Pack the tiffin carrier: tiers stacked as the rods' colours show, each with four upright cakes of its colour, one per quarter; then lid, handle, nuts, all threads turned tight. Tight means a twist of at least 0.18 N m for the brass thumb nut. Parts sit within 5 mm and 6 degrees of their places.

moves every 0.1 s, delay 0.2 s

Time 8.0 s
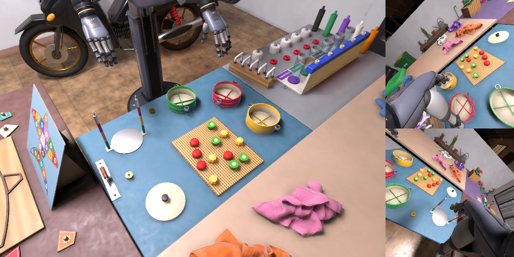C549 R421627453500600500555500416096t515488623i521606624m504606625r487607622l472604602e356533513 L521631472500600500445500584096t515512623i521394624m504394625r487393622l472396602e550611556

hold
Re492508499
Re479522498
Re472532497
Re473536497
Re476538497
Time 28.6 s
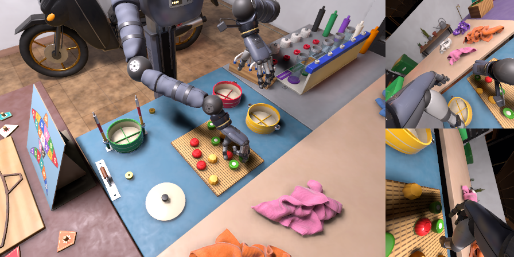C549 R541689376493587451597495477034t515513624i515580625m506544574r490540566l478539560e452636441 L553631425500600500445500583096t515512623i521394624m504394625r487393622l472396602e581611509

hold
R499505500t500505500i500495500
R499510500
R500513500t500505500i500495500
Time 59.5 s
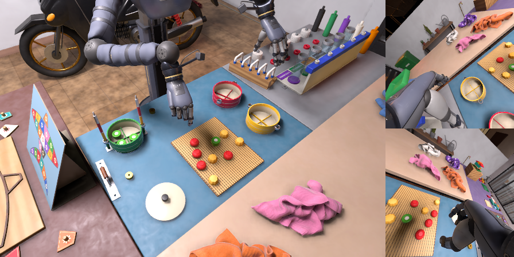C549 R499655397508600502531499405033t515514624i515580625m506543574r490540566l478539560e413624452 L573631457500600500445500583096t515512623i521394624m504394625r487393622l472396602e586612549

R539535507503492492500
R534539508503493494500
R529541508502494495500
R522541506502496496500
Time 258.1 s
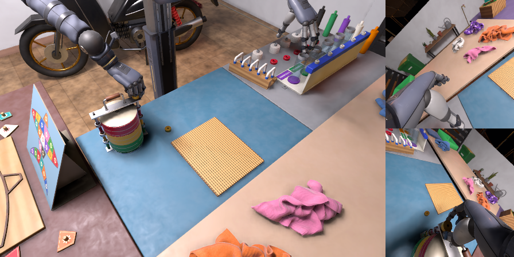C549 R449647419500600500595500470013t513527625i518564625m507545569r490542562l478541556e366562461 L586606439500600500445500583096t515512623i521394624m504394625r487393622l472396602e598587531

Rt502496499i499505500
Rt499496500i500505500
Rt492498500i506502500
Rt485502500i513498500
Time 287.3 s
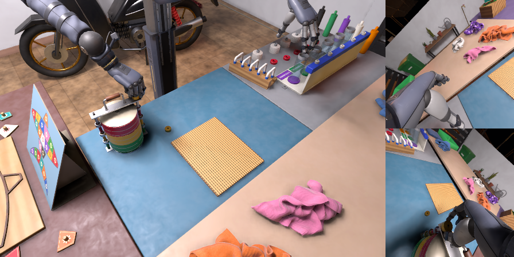C549 R449648419500600500595500470012t510527624i518564625m507545569r490542562l478541556e366562461 L586606439500600500445500583096t515512623i521394624m504394625r487393622l472396602e598587531

Rt507496500i497506500
Ri498505500
hold
Rt500499500
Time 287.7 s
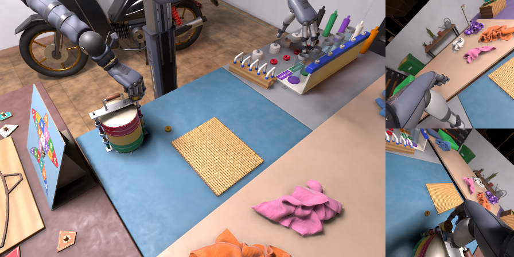C549 R449648419500600500595500470016t514525624i515567625m507545569r490542562l478541556e366562461 L586606439500600500445500583096t515512623i521394624m504394625r487393622l472396602e598587531

Rt499499500i501501500
Rt500501500i501500500
Rt499500500i500501500m500499503r500499502l500499501
Rm500499504r500500502l500498503
Rm500499504
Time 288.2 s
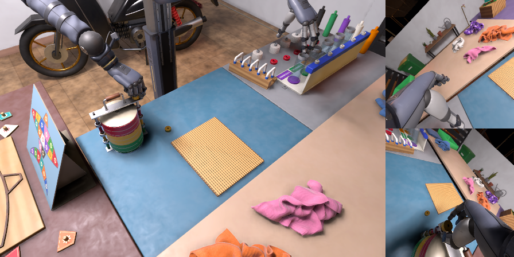C549 R449648419500600500595500470020t517523624i515570625m507545570r490542562l478541556e366562461 L586606439500600500445500583096t515512623i521394624m504394625r487393622l472396602e598587531

R500495500t499495500i500505500r500500502l501499503
R500487500
R500478500
R500469500r500499501
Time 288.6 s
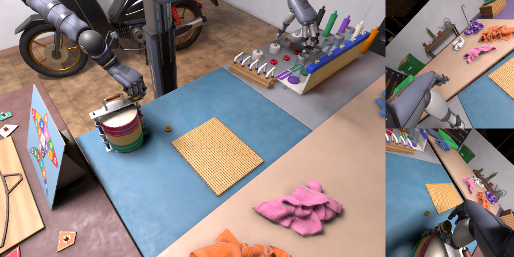C549 R449647419500600500595500470023t515521624i515573625m507544574r490541564l479539559e366562461 L586606439500600500445500583096t515512623i521394624m504394625r487393622l472396602e598587531

R500462501e492495513
R500457500
R500459500
R500464501
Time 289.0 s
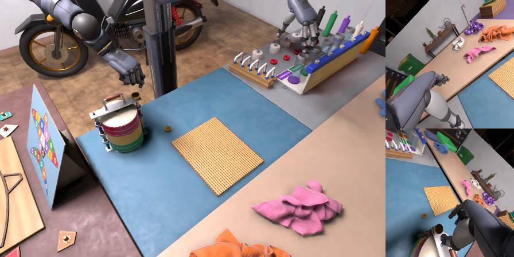C549 R449632419500600500595500470026t515518624i515575625m507544574r490540566l479539560e363559466 L586606439500600500445500583096t515512623i521394624m504394625r487393622l472396602e598587531

R501471500
R501479500
R500487500
hold
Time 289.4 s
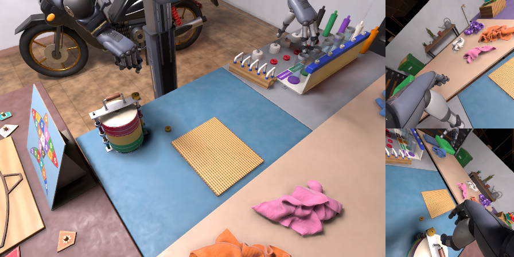C549 R449618419500600500595500470026t515518624i515575625m507544574r490540566l479539560e361557470 L586606439500600500445500583096t515512623i521394624m504394625r487393622l472396602e598587531

hold
hold
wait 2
R500504500e500505500 L500504500e500504500
R500511500e500512500 L500511500e500512500
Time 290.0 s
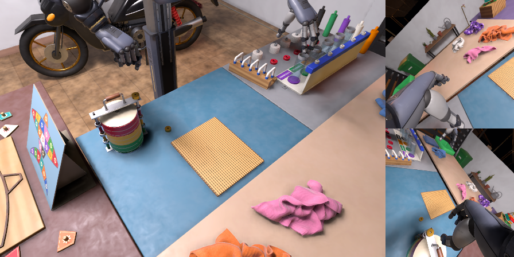C549 R449616419500600500595500470026t515518624i515575625m507544574r490540566l479539560e361557470 L586606439500600500445500583096t515512623i521394624m504394625r487393622l472396602e598587531

R500519500e500519500 L500519500e500519500
R500525500e500522500 L500525500e500523501
R500527500e500522499 L500528500e500525502
R500524500e500521500 L500524500e500523501
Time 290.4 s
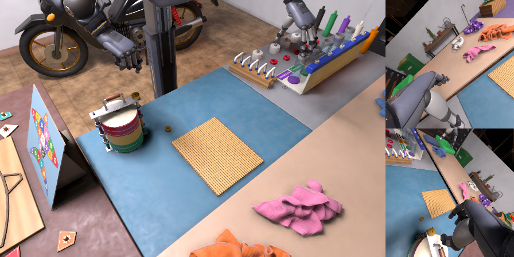C549 R449621419500600500595500470026t515518624i515575625m507544574r490540566l479539560e361562470 L586611439500600500445500583096t515512623i521394624m504394625r487393622l472396602e598592531

R500521500e500521500 L500520500e500521500
R500520500e500521500 L500519500e500520500
R500519500e500520500 L500519500e500520500
R500520500e500520500 L500520500e500520500
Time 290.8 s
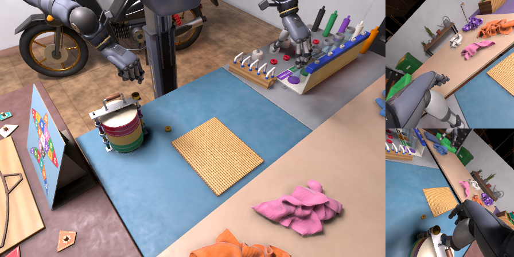C549 R449631419500600500595500470026t515518624i515575625m507544574r490540566l479539560e361571470 L586622439500600500445500583096t515512623i521394624m504394625r487393622l472396602e598602531

R500518501e500520501 L500517500e500519499
R500511501e499518501 L500511500e500515499
hold
R500500500 L500500501
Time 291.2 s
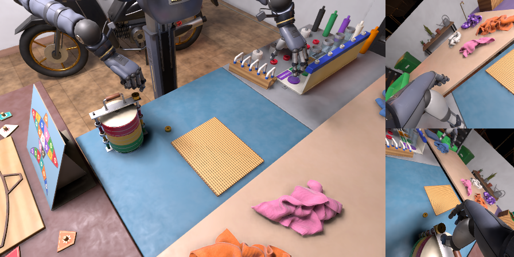C549 R449640419500600500595500470026t515518624i515575625m507544574r490540566l479539560e361580470 L586630439500600500445500583096t515512623i521394624m504394625r487393622l472396602e598610531

hold
hold
hold
R504496507500503500500
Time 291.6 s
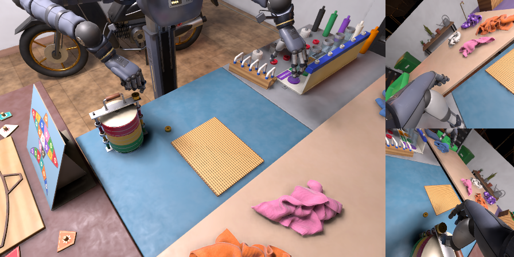C549 R449641419500600500595500470026t515518624i515575625m507544574r490540566l479539560e361582470 L586631439500600500445500583096t515512623i521394624m504394625r487393622l472396602e598612531

R509493514500506500500
R516499520500510500500
R522509523500514500500
R527520518500517500500
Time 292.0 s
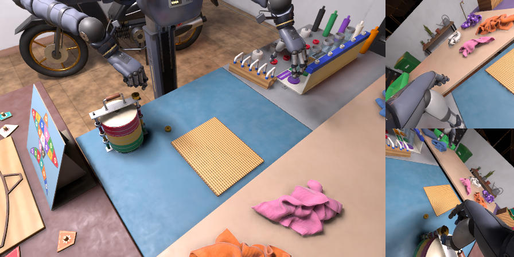C549 R451639423500600500593500464026t515518624i515575625m507544574r490540566l479539560e361582471 L586631439500600500445500583096t515512623i521394624m504394625r487393622l472396602e598612531

R530529510500518500500
R530538500500517500500
R528544492500516499500
R524548488499513499500
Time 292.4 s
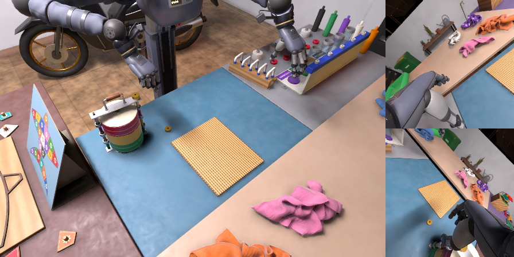C549 R463649430499600500582501443026t515518624i515575625m507544574r490540566l479539560e365584463 L586631439500600500445500583096t515512623i521394624m504394625r487393622l472396602e598612531

R519550487499510500500
R513552488499508500500
R509552491500506500500
R505548494
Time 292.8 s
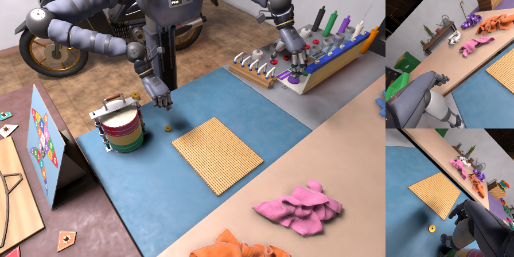C549 R473670425500600500570500429026t515518624i515575625m507544574r490540566l479539560e377596449 L586631439500600500445500583096t515512623i521394624m504394625r487393622l472396602e598612531

R502542497499501500500
R500531499
R499520500
R499511500
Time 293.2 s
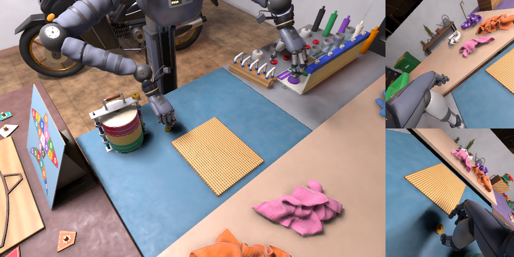C549 R475690423500600500568500426026t515518624i515575625m507544574r490540566l479539560e384607445 L586631439500600500445500583096t515512623i521394624m504394625r487393622l472396602e598612531

R500505500
hold
hold
hold
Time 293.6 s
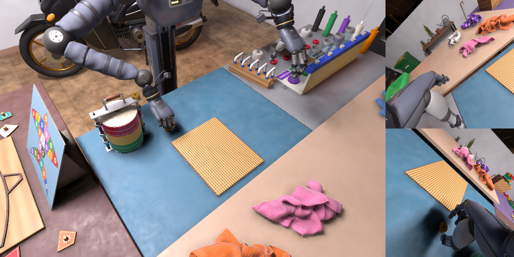C549 R475694423500600500568500426026t515518624i515575625m507544574r490540566l479539560e385610445 L586631439500600500445500583096t515512623i521394624m504394625r487393622l472396602e598612531

R500504500t500505500i500496500
R500509500
R500512500
R500511500t500503500i500496500
R500509501t500503500
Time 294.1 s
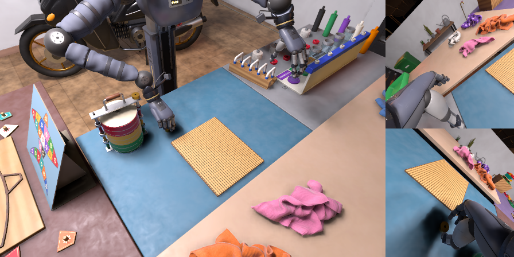C549 R475697423500600500568500426021t515522624i515572625m507544574r490540566l479539560e386611445 L586631439500600500445500583096t515512623i521394624m504394625r487393622l472396602e598612531

R500507501t500503500i500496500
R500504500t500503500i500496500
Rt500503500
Rt500499500i500501500
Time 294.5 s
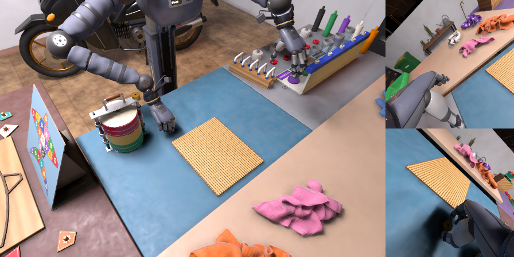C549 R475700423500600500568500426016t515525624i515569625m507544574r490540566l479539560e387613445 L586631439500600500445500583096t515512623i521394624m504394625r487393622l472396602e598612531

Rt500505499i501496499m500500499r500500499l500501499
Rt500510498i501490498m500500497r500500497l500500498
Rt501514497i502487497l501500497
Rm500500497r500500497l501500497
Rt501514496i501487496m500500497r500500497
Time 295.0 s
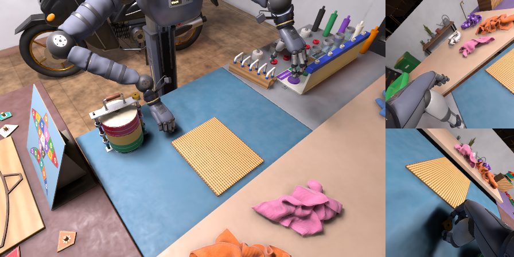C549 R475700423500600500568500426013t515527624i515566625m507544572r490540564l479539558e387614445 L586631439500600500445500583096t515512623i521394624m504394625r487393622l472396602e598612531

R500498500i501487496m500500497l500500497
R500490500m500500497r500500497
R500478500m500500497l500500498e496486497
R500466501m500500497r499501497l500501498
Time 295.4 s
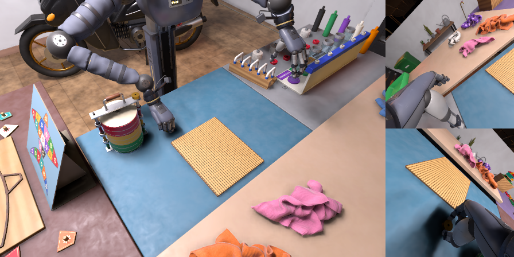C549 R474700423500600500567500426013t515528624i515566625m507544569r491540561l479539555e387613445 L586631439500600500445500583096t515512623i521394624m504394625r487393622l472396602e598612531

R500458500
R500452500t502513497m500500497l500501498
R499449498r500501498l500501499
R496449493
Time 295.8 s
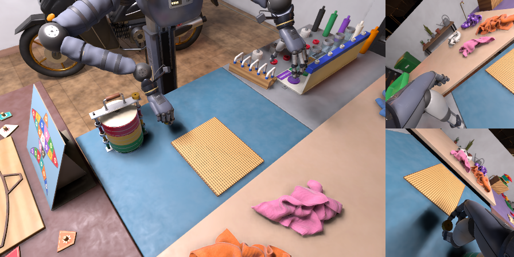C549 R474685423500600499567500426013t515528624i515566625m507544565r490541558l479540552e383606445 L586631439500600500445500583096t515512623i521394624m504394625r487393622l472396602e598612531

R492450486
R487453480m500501499r500502499l500501499
R483456476
R479459473
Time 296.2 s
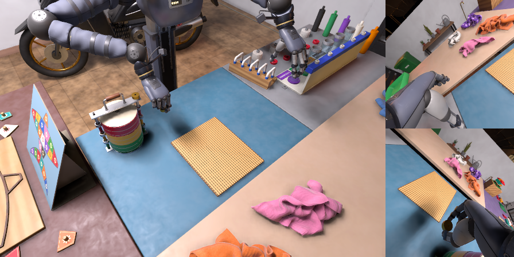C549 R472663419500600499568499426013t515527624i515566625m507544563r490542556l478541551e378597448 L586631439500600500445500583096t515512623i521394624m504394625r487393622l472396602e598612531

R476462472
R472464473
R469466475
R464469478501500501500
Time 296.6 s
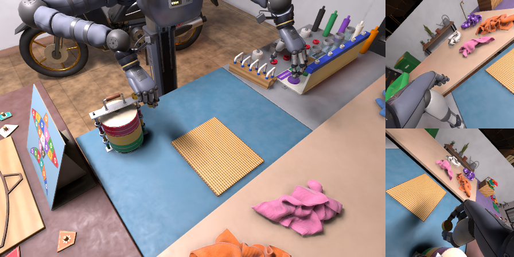C549 R463646407500600500568500426013t515527624i515566625m507545562r490543555l478542551e372590454 L586631439500600500445500583096t515512623i521394624m504394625r487393622l472396602e598612531

R460472481
R457475484
R453480489
R450487495e485494528
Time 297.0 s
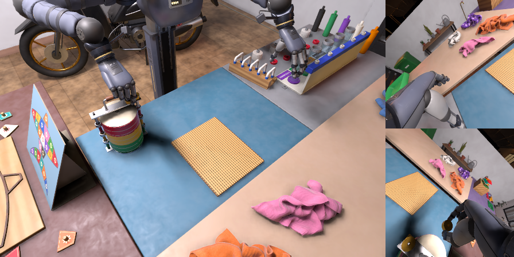C549 R447632397499600500568501426013t515527624i515566625m507545562r490543555l478542551e366586461 L586631439500600500445500583096t515512623i521394624m504394625r487393622l472396602e598612531

R450494500
R455506504
R462516506
R473524506
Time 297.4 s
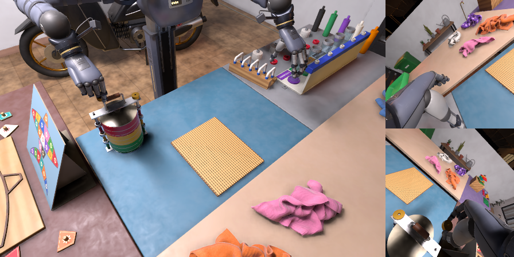C549 R426628395500600500567500426013t515527624i515566625m507545562r490543555l478542551e360583473 L586631439500600500445500583096t515512623i521394624m504394625r487393622l472396602e598612531

R484528504
R492526502
R497519501
R500510501
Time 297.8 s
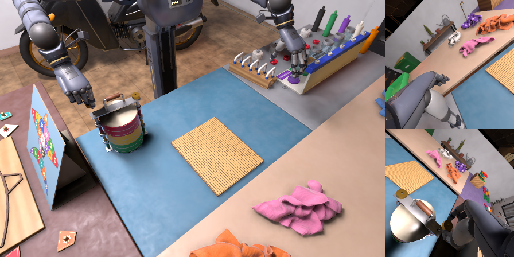C549 R415639397499600500568501426013t515527624i515566625m507545562r490543555l478542551e357580481 L586631439500600500445500583096t515512623i521394624m504394625r487393622l472396602e598612531

R501504501
hold
hold
hold
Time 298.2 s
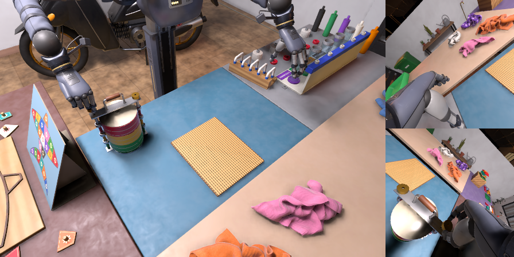C549 R415643398499600500568501426013t515527624i515566625m507545562r490543555l478542551e357580481 L586631439500600500445500583096t515512623i521394624m504394625r487393622l472396602e598612531

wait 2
R500501500
R500503500
R500505500
R500505500
R500505501
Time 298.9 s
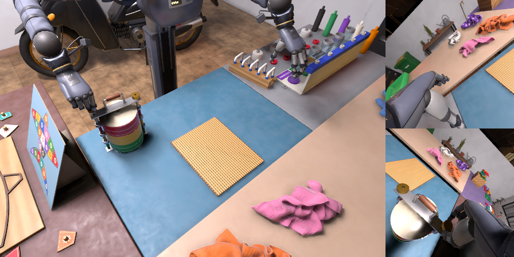C549 R415644398499600500568501426013t515527624i515566625m507545562r490543555l478542551e357580480 L586631439500600500445500583096t515512623i521394624m504394625r487393622l472396602e598612531

R500504501
hold
hold
R500500500
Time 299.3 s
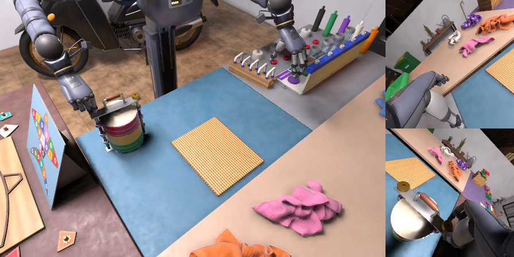C549 R415646398499600501568501426013t515527624i515566625m507545562r490543555l478542551e357580480 L586631439500600500445500583096t515512623i521394624m504394625r487393622l472396602e598612531

hold
hold
hold
R500501500
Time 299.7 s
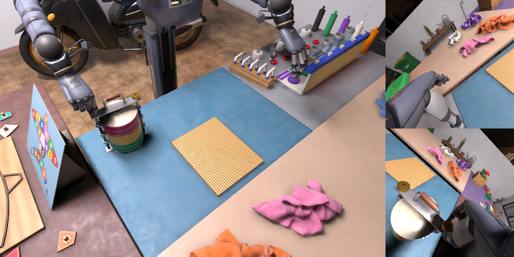C549 R415646398499600501568501426013t515527624i515566625m507545562r490543555l478542551e357580480 L586631439500600500445500583096t515512623i521394624m504394625r487393622l472396602e598612531

R500502500
R500502500
R500502500
R500502500t500514496
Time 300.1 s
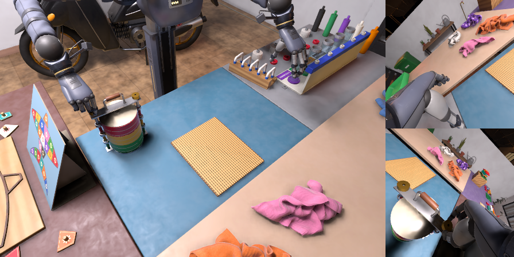C549 R415647398499600500568501426013t515527624i515566625m507545562r490543555l478542551e357580480 L586631439500600500445500583096t515512623i521394624m504394625r487393622l472396602e598612531

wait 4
Rt501508498i501493498m500500501r500500501l500500501
Rt500496500i500504500m500500502r500499502
Rt498496500i502505500m500500503r500499502l500499502
Rt492498500i507503500r500499502l501499502
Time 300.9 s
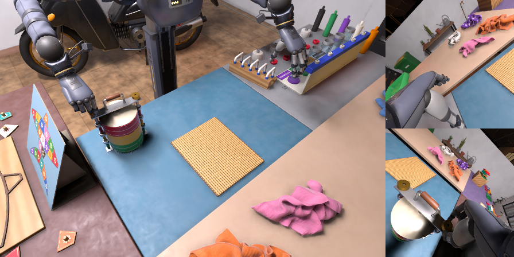C549 R415647398499600500568501426014t515527624i515566625m507545562r490543556l478542551e357580480 L586631439500600500445500583096t515512623i521394624m504394625r487393622l472396602e598612531

Rt487502500i513498500m500500502r500500502
Rt485507500i515493500m500499502r500500502l501500502
Rt490508500i510492500
Rt499510500i501490499m500500502r500500501
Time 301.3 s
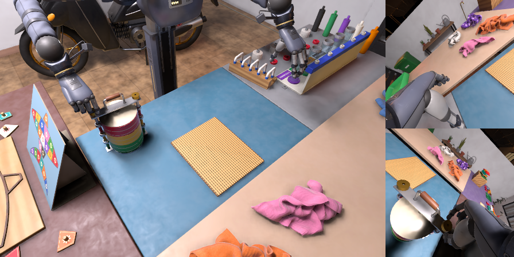C549 R415647398499600500568501426018t508524624i523569625m507545566r490542558l478541553e357580480 L586631439500600500445500583096t515512623i521394624m504394625r487393622l472396602e598612531

Rt508513499i494487497
Rt511515498i491486495r500500501
Rt512509499i493489496l500500501
Ri494490496
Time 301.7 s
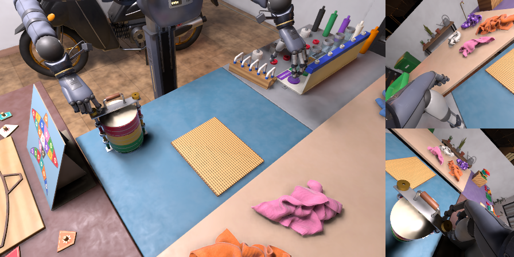C549 R415647398499600500568501426003t500534624i531559624m507544568r490542560l479541554e357580480 L586631439500600500445500583096t515512623i521394624m504394625r487393622l472396602e598612531

Rt513509498i494490496
Rt513510497i493489495m500500501
Rt513511497i493489495
Rt513513496i493488495
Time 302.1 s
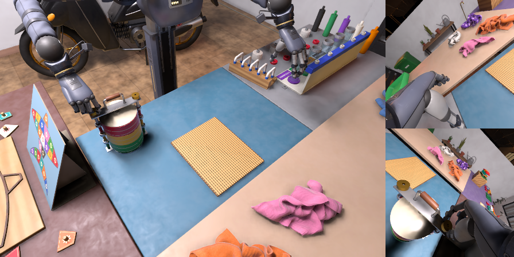C549 R415647398499600500568501426006t503532625i528560625m507545568r490542561l478541555e357580480 L586631439500600500445500583096t515512623i521394624m504394625r487393622l472396602e598612531

Rt512514495i494487495
Rt511515495
Ri498486495
Rt502499500i498502500
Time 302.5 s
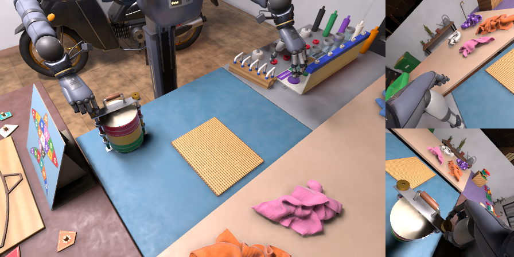C549 R415647398499600500568501426012t511527625i519564625m507545569r490542561l478541555e357580480 L586631439500600500445500583096t515512623i521394624m504394625r487393622l472396602e598612531

Rt501496500i499505500
Rt499496500i500505500r500500501
Rt495498500i505503500
Rt489501500i511499500
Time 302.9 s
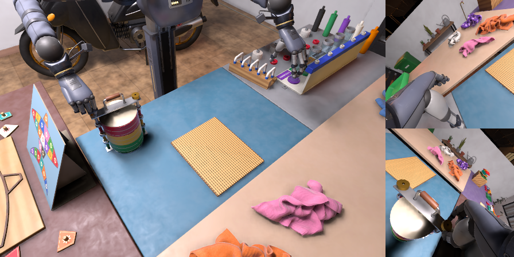C549 R415647398499600500568501426016t515525625i515567625m507545569r490542561l478541555e357580480 L586631439500600500445500583096t515512623i521394624m504394625r487393622l472396602e598612531

Rt485506500i515494500
R500500500t487508500i513492500
Rt495510499i505492499
Rt505512499i496489498
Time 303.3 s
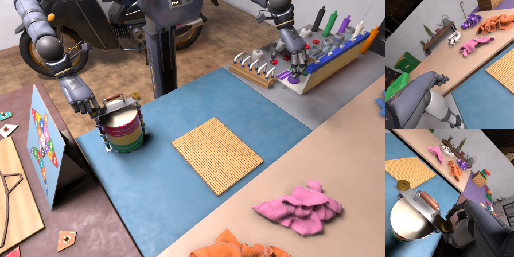C549 R415647398499600500568501426017t504524625i526567625m507545569r490542562l478541555e357580480 L586631439500600500445500583096t515512623i521394624m504394625r487393622l472396602e598612531

Rt511515498i492486496
Rt513509499
Ri494490496
Rt513508499i493490496
